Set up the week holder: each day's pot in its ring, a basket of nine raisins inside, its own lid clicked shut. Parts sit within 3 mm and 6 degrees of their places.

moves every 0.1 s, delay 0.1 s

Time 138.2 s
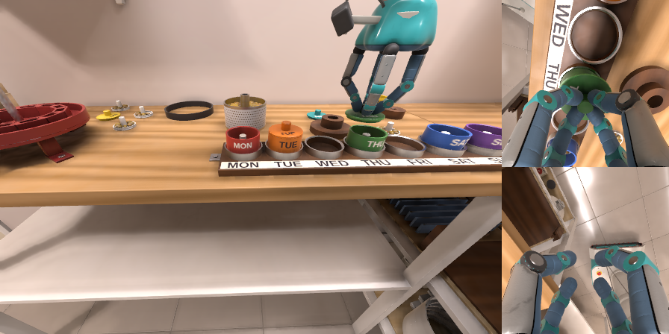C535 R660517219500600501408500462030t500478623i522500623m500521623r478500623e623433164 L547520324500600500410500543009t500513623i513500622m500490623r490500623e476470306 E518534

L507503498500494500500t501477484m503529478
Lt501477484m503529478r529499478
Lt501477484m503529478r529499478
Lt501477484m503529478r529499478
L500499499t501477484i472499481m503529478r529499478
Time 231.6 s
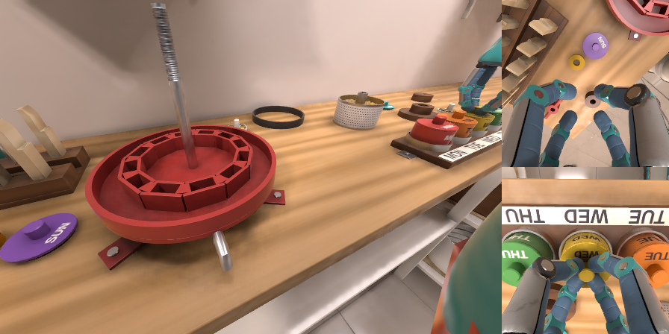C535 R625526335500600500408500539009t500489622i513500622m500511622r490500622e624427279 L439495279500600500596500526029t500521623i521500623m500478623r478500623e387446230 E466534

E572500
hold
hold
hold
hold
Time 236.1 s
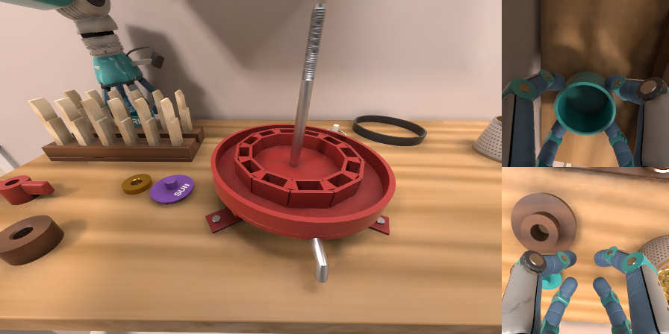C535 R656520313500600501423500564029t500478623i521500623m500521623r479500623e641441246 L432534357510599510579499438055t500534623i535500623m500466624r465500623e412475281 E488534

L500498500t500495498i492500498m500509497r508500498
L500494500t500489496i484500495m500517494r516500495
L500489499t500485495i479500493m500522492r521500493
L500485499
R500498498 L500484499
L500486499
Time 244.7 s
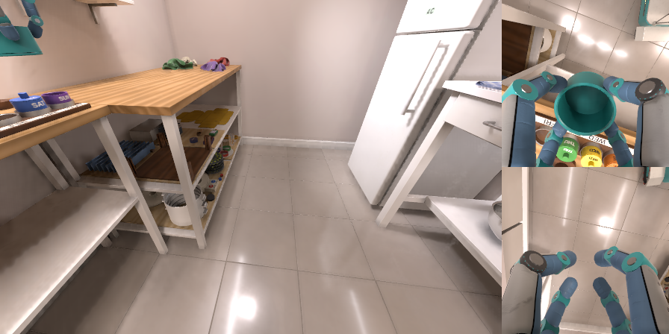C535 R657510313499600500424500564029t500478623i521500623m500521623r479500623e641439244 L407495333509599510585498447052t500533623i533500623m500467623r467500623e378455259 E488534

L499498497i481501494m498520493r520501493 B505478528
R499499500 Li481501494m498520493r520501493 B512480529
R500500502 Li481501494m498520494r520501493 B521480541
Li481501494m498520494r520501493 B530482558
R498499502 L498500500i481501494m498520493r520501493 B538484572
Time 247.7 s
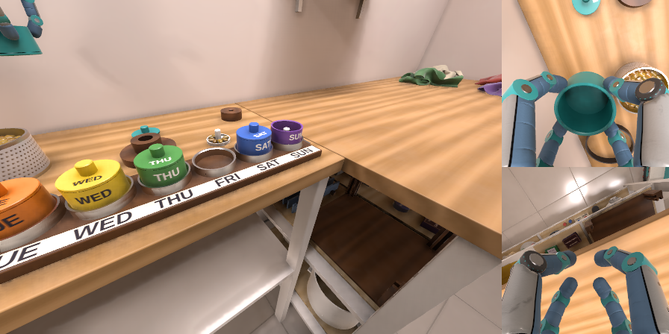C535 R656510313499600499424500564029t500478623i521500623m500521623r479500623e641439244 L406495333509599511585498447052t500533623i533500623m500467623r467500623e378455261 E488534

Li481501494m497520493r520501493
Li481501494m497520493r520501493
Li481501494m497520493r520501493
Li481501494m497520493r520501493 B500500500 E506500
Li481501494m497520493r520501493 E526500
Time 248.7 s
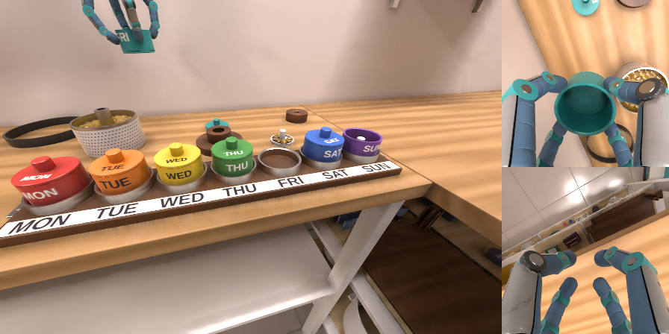C534 R676510250499600500453500588029t500478623i521500623m500521623r479500623e637439192 L451495360512599507559498420052t500533623i533500623m500467623r467500623e398456303 E510534

Li481502494m497520493r520502493 E554500
R499498497 L501498499i481502494m497520493r520502493
R499498497 Li481502494m497520493r521502493
R500499497 L502499500i481502494m497520493r521502493
Li481502494m497520493r521502493
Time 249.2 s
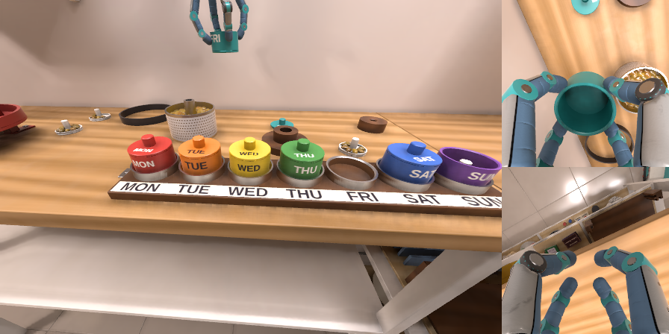C535 R676510206499600500475500597029t500478623i521500623m500521623r479500623e624439159 L485495368514599503538498408052t500533623i533500623m500467623r467500623e420456325 E524534

L500498499i481502494m497520493r521502493
Li481502494m497520493r521502493
L501499498i481502494m497520493r521502493
L506501492i481502494m497520493r521502492
L512503484i481502494m497520493r521502492
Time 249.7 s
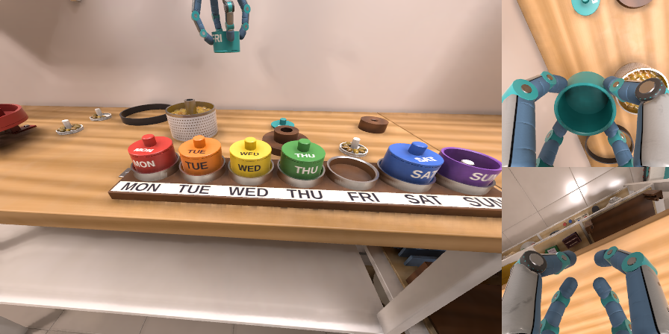C535 R677510205499600500475500597029t500478623i521500623m500521623r479500623e624439159 L486495367514599503538498408052t500533623i533500623m500467623r467500623e420456325 E524534

L518504469500499500500i481502494m497520493r521502492
L522505458500498500500i481502494m497520493r520502493
L527507454500495500500i481502494m497520493r520502493
L531510455500493500500i481502494m497520493r520502493
L536513458500492500500i481502494m497520493r520502493
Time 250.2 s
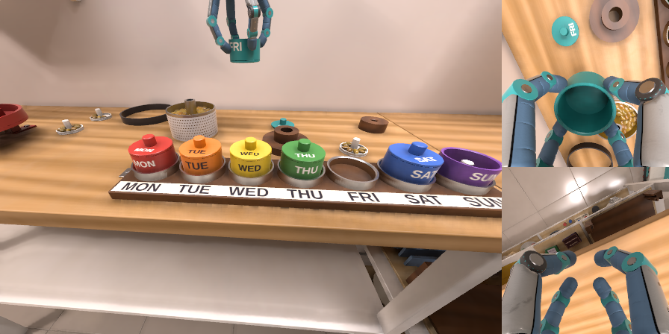C535 R677510205499600500475500597029t500478623i521500623m500521623r479500623e624439159 L498499349513599504543498410052t500533623i533500623m500467623r467500623e422456326 E524534

L538515461500491500500i481502494m497520493r520502493
L538516462499491500500i481502494m497520493r520502493
L538515461500491500500i481502494m497520493r520502493
L537513460500490499500i481502494m497520493r520502493
L535512457500490499500i481502494m497520493r520502493
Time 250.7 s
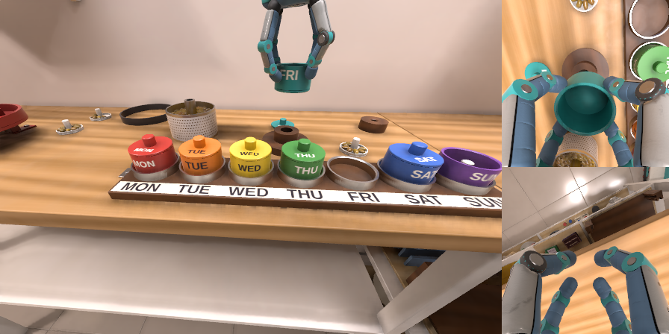C535 R677510205499600500475500597029t500478623i521500623m500521623r479500623e624439159 L520508326512599507558498419052t500533623i533500623m500467623r467500623e442460326 E524534

L532513455500491500500i481502494m497520493r520502493
L528514456500492500500i481502494m497520493r521502493
L523519461500492500500i481502494m497520493r521502493
L516524469500493500500i481502494m497520493r520502493
L509522482500496499500i481502494m497520493r520502493
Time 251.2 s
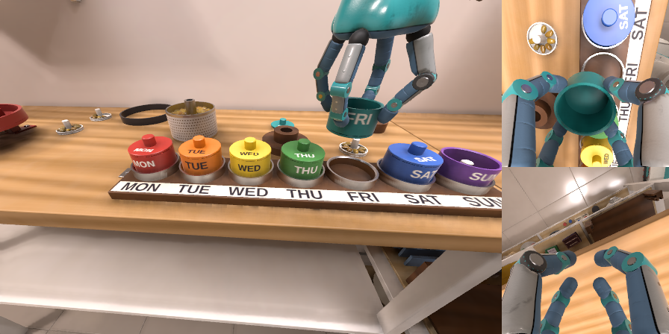C535 R677510205499600500475500597029t500478623i521500623m500521623r479500623e624439159 L533517307511599509569499428052t500533623i533500623m500467623r467500623e457462323 E524534

L503515493500498499500i481502494m497520493r521502493
L500507498i481502494m497520493r521502493
Li481502494m497520493r521502493
Li481502494m497520493r521502493
Li481502494m497520493r521502493
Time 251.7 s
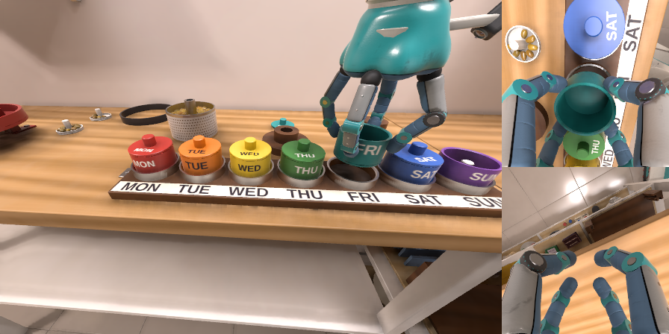C535 R677510205499600500475500597029t500478623i521500623m500521623r479500623e624439159 L535523303511599509571498430052t500533623i533500623m500467623r467500623e461467322 E524534

Li481502494m497520493r521502493
Li481502494m497520493r521502493
L500502499i481502494m497520493r521502493
L500508498499500501500i481502494m497520493r521502492
L499512498i481502494m497520493r521502492
L499511499i481502494m497520493r521502493
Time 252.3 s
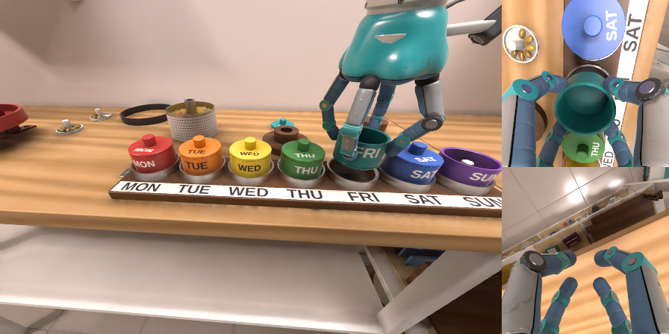C535 R677510205499600500475500597029t500478623i521500623m500521623r479500623e624439159 L535525303511599508571498430052t500533623i533500623m500467623r467500623e461468322 E524534

L500510499i481502494m497520493r521502493
L500511499i481502494m497520493r521502493
L500508499i481502494m497520493r521502492
Li482502494m497520493r521502492
L499499499i481502494m497520494r521502493
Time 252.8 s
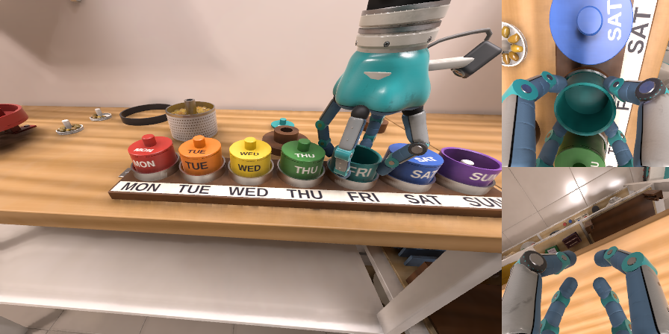C535 R677510205499600500475500597029t500478623i521500623m500521623r479500623e624439159 L535531303510599508571498430052t500533623i533500623m500467623r467500623e461471322 E524534

Li481502494m497520494r520502493
Li482502494m497519494r519502493
Lt500493498i491501498m499509498r510501498
L500499500501499500500t500501500i500500501m500500501r500500501
Lt500502500i501500500m500499500r498500500
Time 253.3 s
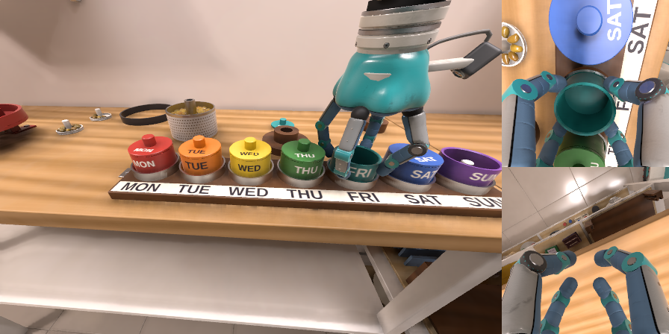C535 R677510205499600500475500597029t500478623i521500623m500521623r479500623e624439159 L535531303511599508571498430053t500533623i534500623m500467623r467500623e461471322 E524534

Lt500503500i502500500m500498500r497500500
L499498500t500503500i503500499m500497499r497500499
Lt500505500i506500500m500493500r495500500
L500493499i505500500m500495500
L500486499
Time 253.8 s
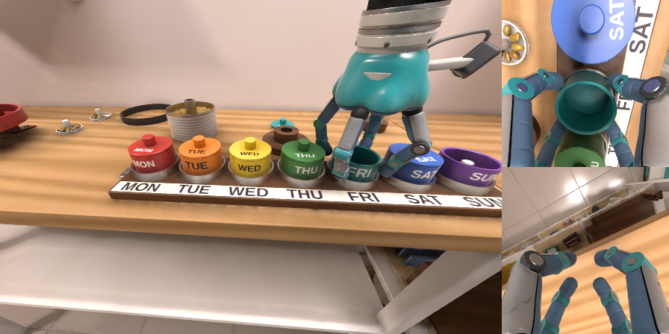C535 R677510205499600500475500597029t500478623i521500623m500521623r479500623e624439159 L535531303510599509572499430063t500538623i538500623m500462623r462500623e461471322 E524534

L495478500
L487472502
L487477502r499500500
L494489501
L499497500
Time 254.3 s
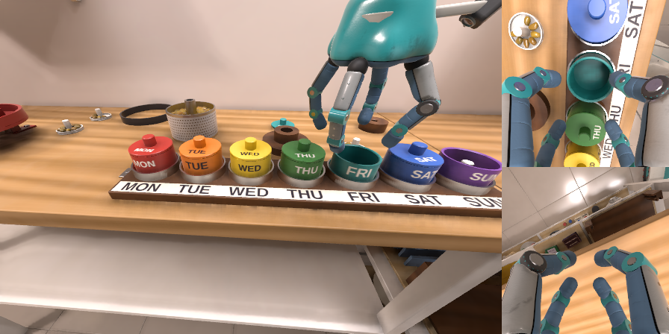C535 R677510205499600500475500597029t500478623i521500623m500521623r479500623e624439159 L531520304511599509572499430067t500540623i540500623m500460623r460500623e457465323 E524534

Lt500501500
Lt500500501i499500500m500501500r501500500
L488491501500501499500t500491500i491500500m500509500r509500500
L470478505t500488500i488500500m500512500r512500500
L456471510t500488500i488500500m500512500r512500500
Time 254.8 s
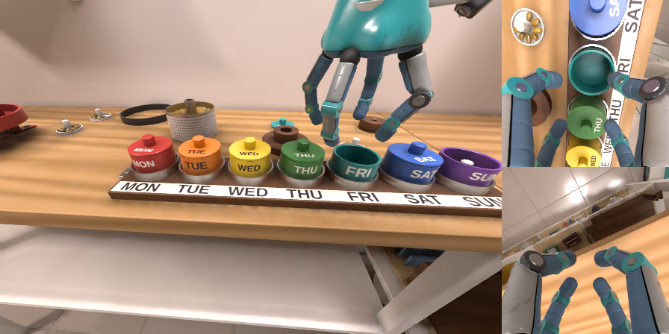C535 R677510205499600500475500597029t500478623i521500623m500521623r479500623e624439159 L527518304511599509571498430059t500536623i537500623m500464623r463500623e455464324 E524534

L451472511t500488500i488500500m500512500r512500500e450482506
L450477511499499501500t500497499i496500499m500505499r504500499e449483502
L450479511499497502500t500493497i489500496m500512496r511500496
L448482512499496502500t500499500i499500500m500502500r501500500
L447485513499496501500t500494499i493500498m500508498r507500498
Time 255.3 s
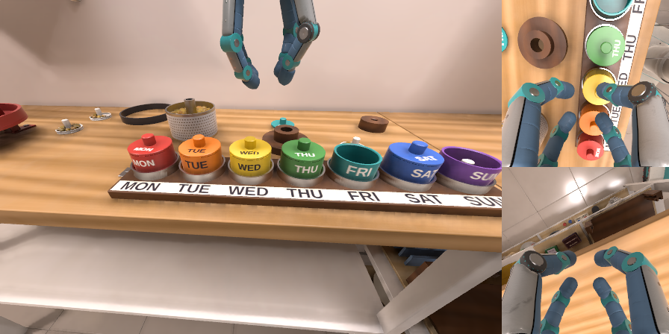C535 R676510205499600500475500597029t500478623i521500623m500521623r479500623e624439159 L501505310510599508573498432030t500523622i522500621m500479622r478500621e429455326 E524534

L447491513499495501500t500491497i488500496m500512495r512500496
L447495513499495502500t500501500i500500501m500501500r500500501
L446500513499495502500t500497499i495500499m500505499r504500499
L446505513499495502500t500505503i507500504m500492504r494500504
L447510514499495502500i505500502
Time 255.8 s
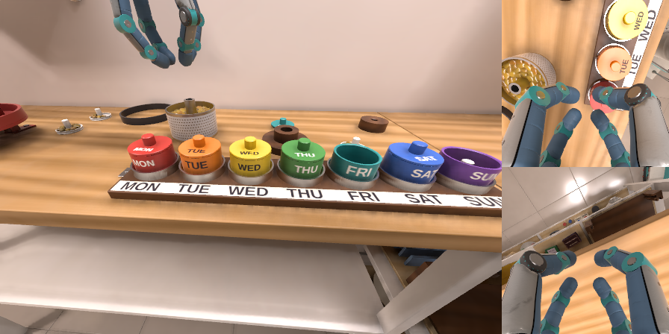C535 R677510205499600500475500597029t500478623i521500623m500521623r479500623e624439159 L472503318508599507579498439019t500518621i516500621m500485620r483500621e399453318 E524534

L449513514498495501500r495500502e457496467
L450517515498495501500e462495466
L451519515499495502500r499500500e469495468
L451521516499495502500
L452521518499495501500
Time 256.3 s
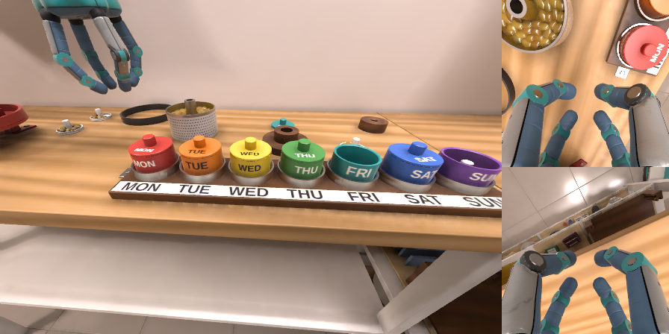C535 R677510205499600500475500597029t500478623i521500623m500521623r479500623e624439159 L445512325504600505584499446029t500522623i522500623m500479623r478500623e377451301 E524534

L452521519499495501500
L453520520499495501500
L453518521499495501500
L453516523499495501500
L453514525499495502500
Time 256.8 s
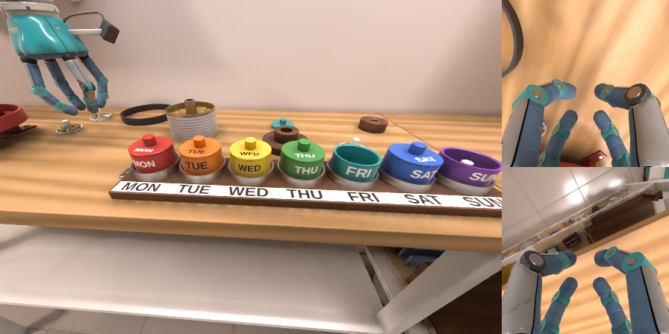C535 R677510205499600500475500597029t500478623i521500623m500521623r479500623e624439159 L419523336503600503589499454029t500522623i522500623m500479623r478500623e368449288 E524534

L453512526499495502500
L455509526499496501500
L458507525499497501500
L467505520499498501500
L479503514499498500500
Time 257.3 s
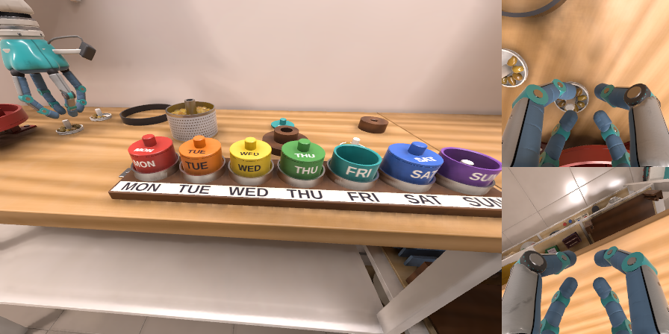C535 R677510205499600500475500597029t500478623i521500623m500521623r479500623e624439159 L396529350501600500592500461029t500522623i522500623m500479623r478500623e367451287 E524534

L489501507
L496499502
hold
L500498500
hold
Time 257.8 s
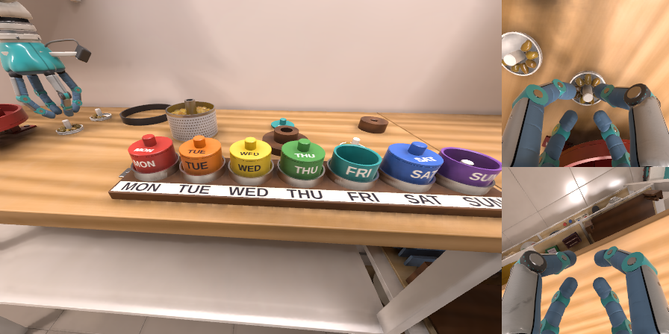C535 R677510205499600500475500597029t500478623i521500623m500521623r479500623e624439159 L391530352501600500593499462029t500522623i522500623m500479623r478500623e367452289 E524534

hold
L499505498501499501500t500495500i495500500m500505500r505500500
L499511496
L499512496t500495500m500505500r505500500
L499509498t500495500i495500500m500506500r505500500
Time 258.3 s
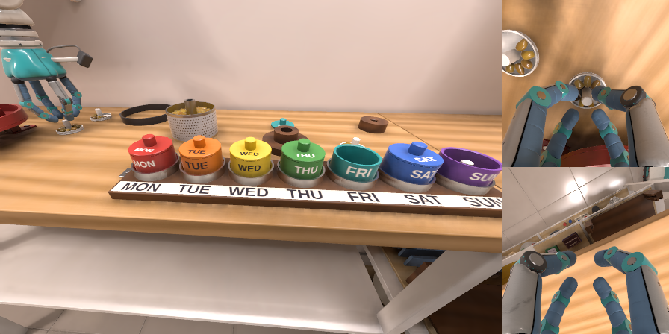C535 R677510205499600500475500597029t500478623i521500623m500521623r479500623e624439159 L391533352500600501593500463022t500518623i518500623m500482623r482500623e367453289 E524534

L499506499t500495500i495500500m500506500r505500500
L500503500t500495500i495500500m500506500r505500500
Lt500495500i495500500m500506500r506500500
Lt500495500i495500500m500506500r506500500
Lt500500499i495500500m500501499r501500499
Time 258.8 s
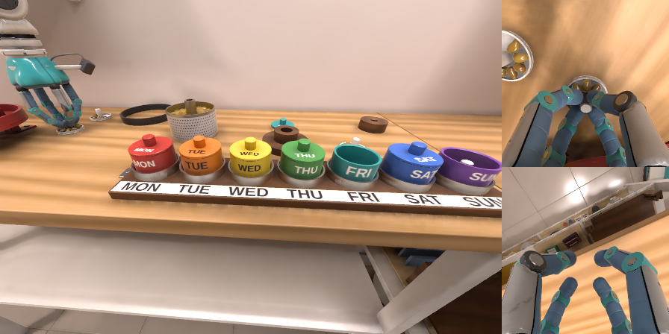C535 R677510205499600500475500597029t500478623i521500623m500521623r479500623e624439159 L391535352500600501593500463009t500511624i512500623m500489624r488500624e367454289 E524534

L500498500t500500499i494500500r500500499
L500495499t500494497i494500497m500510496r509500496
L502490498t500489495i489500493m500515492r515500492
L511488491500498500500t500489495m500515492r516500492
L522489483500495500500
